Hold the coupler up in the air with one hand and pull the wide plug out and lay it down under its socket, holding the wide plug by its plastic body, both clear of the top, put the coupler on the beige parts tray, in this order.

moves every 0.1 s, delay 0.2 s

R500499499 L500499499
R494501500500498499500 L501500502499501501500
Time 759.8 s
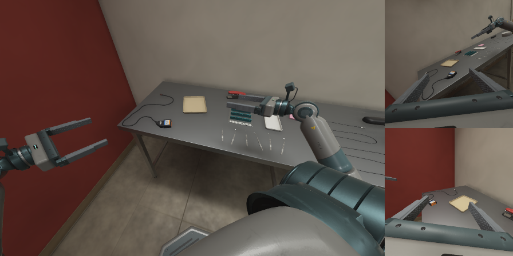C545 R549586382422521559562518576128e633620279 L407592337565517574572517433128e371632220

R485503503500495497495 L503501507498501502495
R471507507501491494500 L506502514497503503500
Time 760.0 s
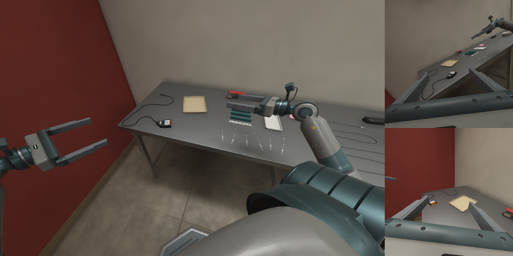C545 R549587382422521559562518576128e633620279 L407592337565517574572517433128e371632220

R460511511501487491497 L509502520495504503495
R451514513501484489500 L511503526494505504500
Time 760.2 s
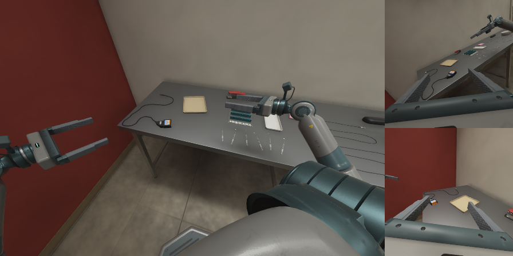C545 R546587383420522556560517578123e633619281 L408592339566519573571517432123e371631222

R446516514500482487496 L513504531492505506495
R447515513500482488500 L513505532492505506500
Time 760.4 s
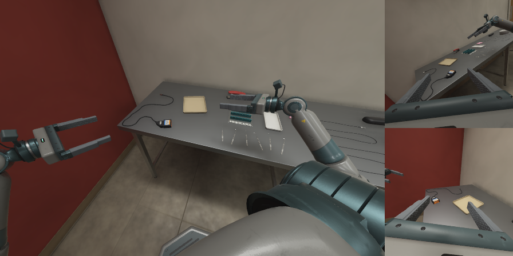C545 R538590385417526550554513583120e634615288 L410593343567522570569517429118e370629226

R453514512501484489500 L512504530492505506500
R458512511501486490497e490459553 L511504527493505505495
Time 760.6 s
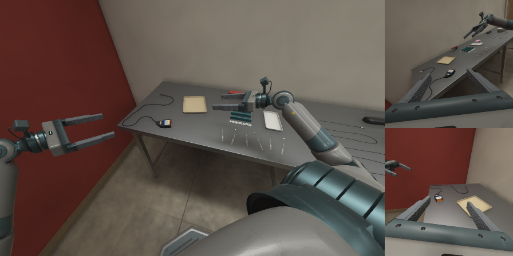C545 R529593388414533540545509589116e634609298 L412594348569528567566515426113e369626233

R463510509501487491500 L510502524494504505500
R467510509501489491500e473491543 L509502522494504505500
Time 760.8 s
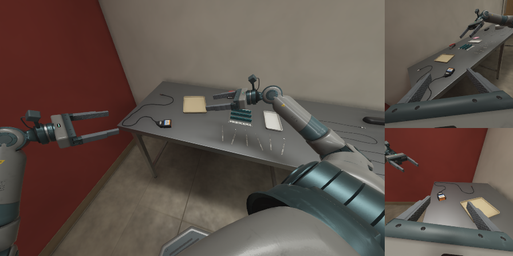C545 R520595390413538532537507593113e633601308 L414595354570533563563514423108e369622240

R468510508501489492500e460515539 L509503521494504505500
R464510509501488492496e446529541 L509503523494504505495
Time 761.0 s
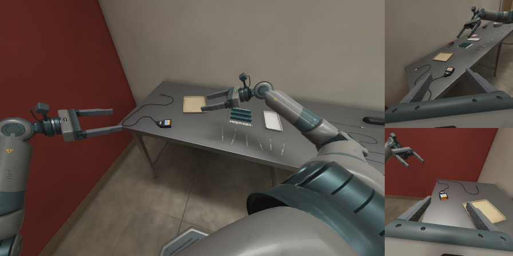C545 R514597392413543525530504595113e631595316 L416595358571538560560513421108e370619246

R456512511500486490500e435526547 L511504528493505505500
R449516513501484489496e429516551 L512504532492505506496
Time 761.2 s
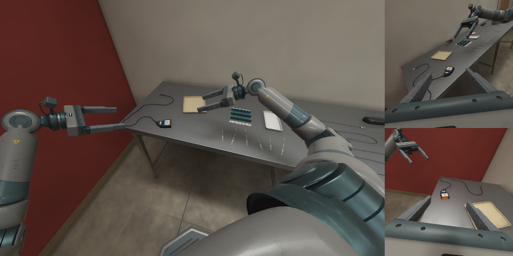C545 R509600394414547520524503597109e626597323 L418596362571542557558511419103e370615251

R445520514501482488500e426506551 L513504535492506507500
R444524513501482488496 L514504535491506507495
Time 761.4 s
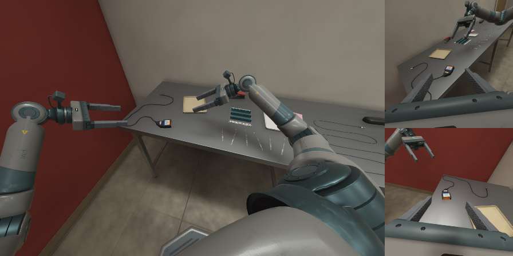C545 R501602396415552512515502599105e615602330 L420597367572546552555510417099e371612257

R446529511501484489500 L514504534492506507500
R450535507501487490500 L513503532492506506497
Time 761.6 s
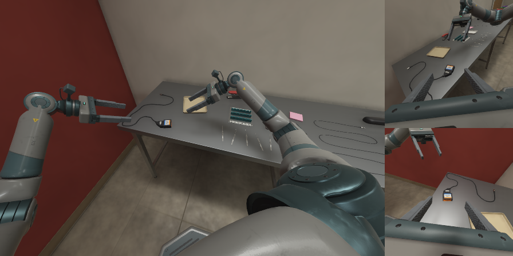C545 R492606399418558503504501600101e603604339 L422598373572552547551507414094e374606265

R457540504501491493500 L511503528493505506500
R465540501501495495496 L509502523494504505500
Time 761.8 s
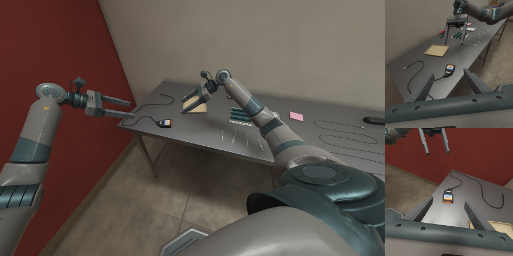C545 R482611401422563495494501600101e591603346 L425599380571557541547504412091e377599273

R475535499 L507501517496502504500
R484525498 L505500511497501503500
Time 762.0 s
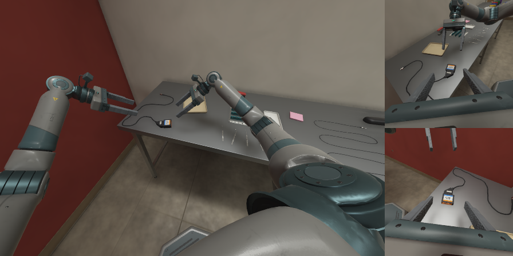C545 R475619401425566491489501599097e582604349 L427599385571560536544502410091e381593280

R492514497
R497505498 L501499501
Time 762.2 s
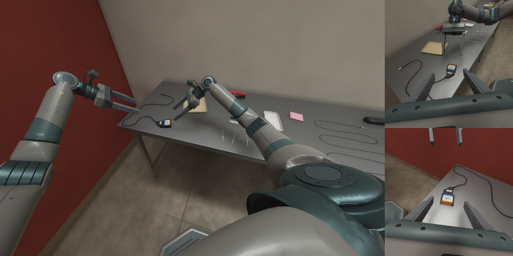C545 R471625401426567490487501599097e577606349 L428600388570563533542500409091e384588285

L500499499500500501500
L499499499
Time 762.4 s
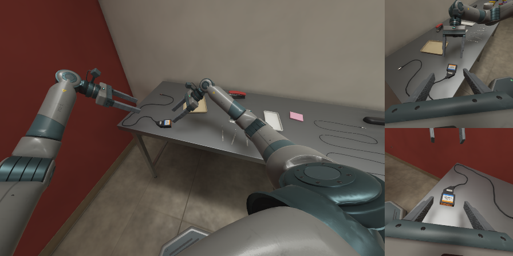C545 R470627401426567491488500599097e576608349 L428600389570564532542500409091e386586286

hold
hold
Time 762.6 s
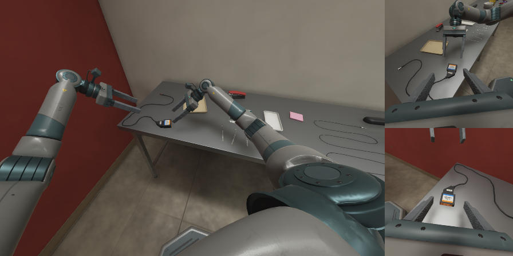C545 R470627401426567491488500599097e576608349 L428600389569564532542500409091e386586287

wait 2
R499498498 L500498498
R499497498 L500497496
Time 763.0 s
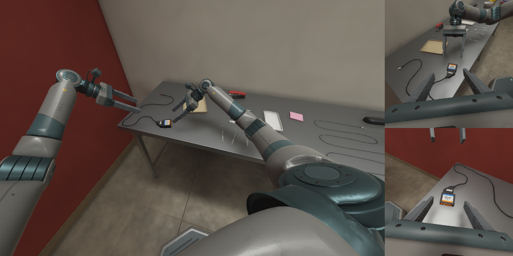C545 R470627401426567491488500599097e576608349 L428600389569565532542500409091e386585287

hold
L499498497
R500498498
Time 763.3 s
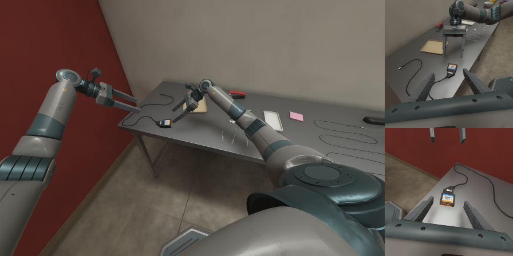C545 R469627401426567491488500599097e576608349 L428600389569565532542500409091e386585287

hold
hold
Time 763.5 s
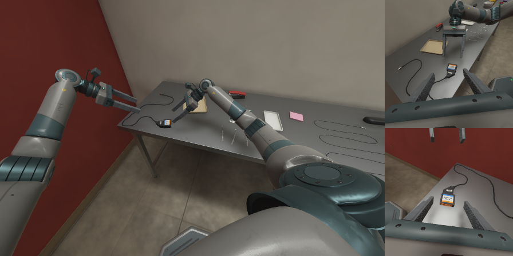C545 R469627401426567491488500599097e576608349 L428600389569565532542500409091e386586287

R499500498
R495506497
R489513496500501500495
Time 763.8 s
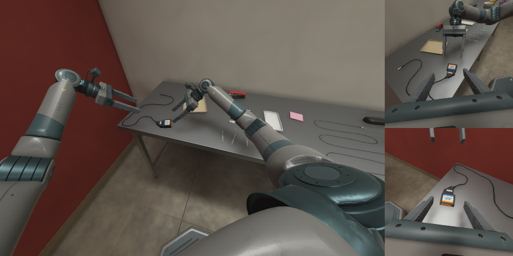C545 R469627401426567491488500599097e576608349 L428600389569564532542500409091e386586287

R483521495
R480525494500502500497
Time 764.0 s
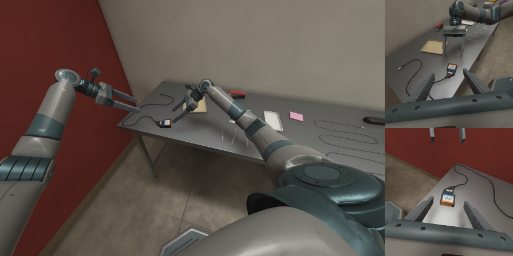C545 R469627401426567491488500599097e576608349 L428600389569565532542500409091e386586287

R480524494
R482521495
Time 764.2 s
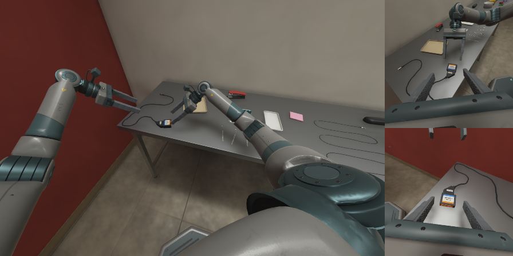C545 R466631400426567491489500599092e574610348 L428600389569565532542500409091e386586287

R484516496
R488512497501501500500
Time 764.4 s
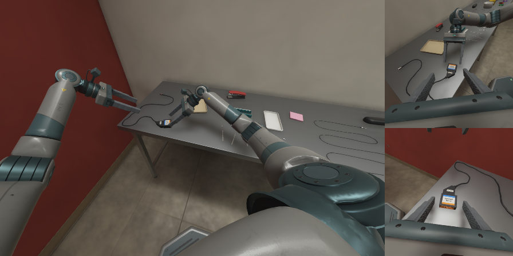C545 R463636400426567492490501599089e572612347 L428600389569565532542500409091e386586287

R492507498
R496503498500501500497
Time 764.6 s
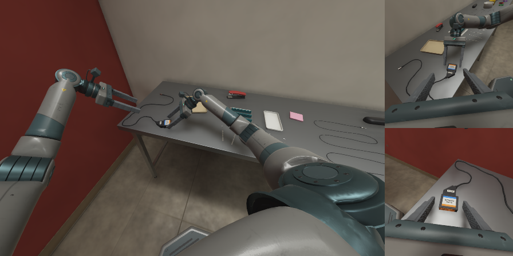C545 R460639399426567492490501599089e570613347 L428600389569565532542500409091e386586287

R499500499500500500497
hold
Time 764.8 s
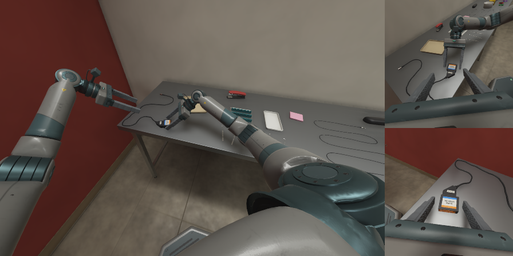C545 R458641399426567493490500600089e569614347 L428600389569565532542500409091e386586287

L500499498
R499498499500500500460
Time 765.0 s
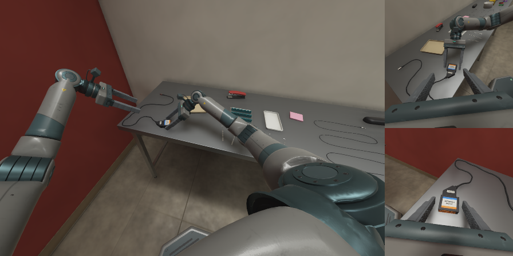C545 R458641399426567493491500600086e569615347 L428600389569565532542500409091e386586287

R499498498500500500460
R500499498500500500460
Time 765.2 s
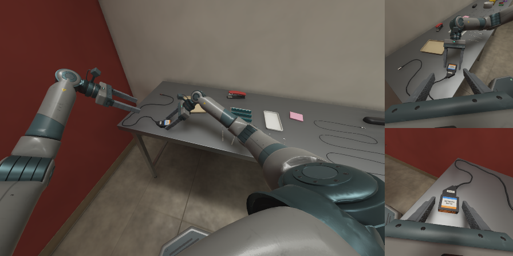C545 R458641399426567493490500600086e569615347 L428600389569564532542500409091e386586287

R500498498501500500490
R500498499501500500490
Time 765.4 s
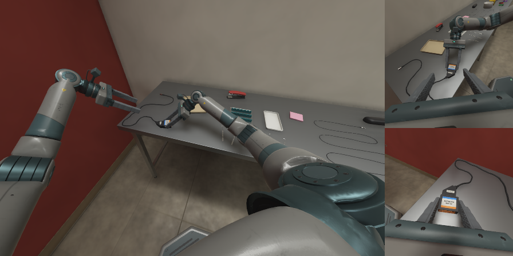C545 R458641399426567493490500600059e569614347 L428600389569565532542500409091e386586287

R500498499500500500490
hold
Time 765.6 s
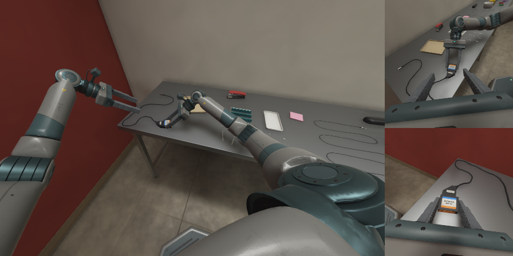C545 R458641399426567493490500600059e569615347 L428600389569564532542500409091e386586287

hold
hold
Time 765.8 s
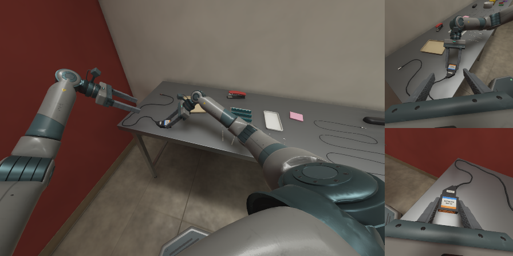C545 R458641399426567493490500600059e569614347 L428600389569565532542500409091e386586287

hold
R500489499e495499502 L504500500500500500497
R500478499501499500500 L509502502
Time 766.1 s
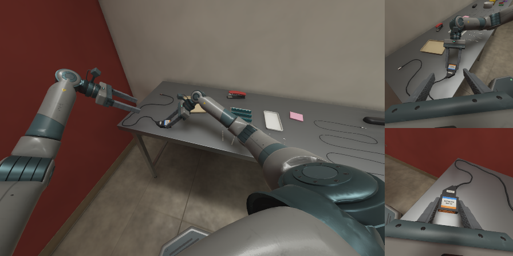C545 R458641399426567493490500600059e569614347 L428600389569565532542500409091e386586287

R500465501501496500500 L515505505
R501459503500492500500 L519507507501500500495
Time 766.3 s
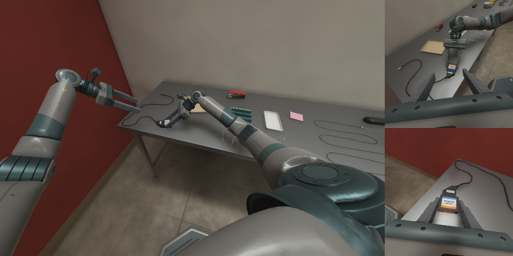C545 R458639399426567493490500600059e569614347 L429600389569565532542500409088e386586287

R502461505500487500500 L523508508
R502467507500484500500 L525509509
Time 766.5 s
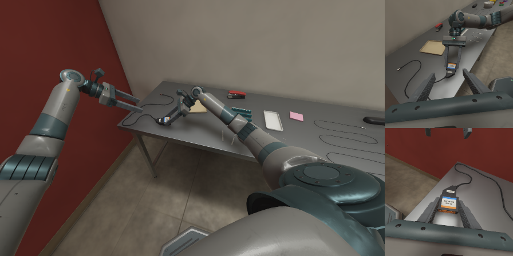C545 R458633399426567491488500599059e568612348 L432601390569565532542500409083e387586288

R503473507500483500500 L524509509
R503477507500483500500 L521508508500500500496
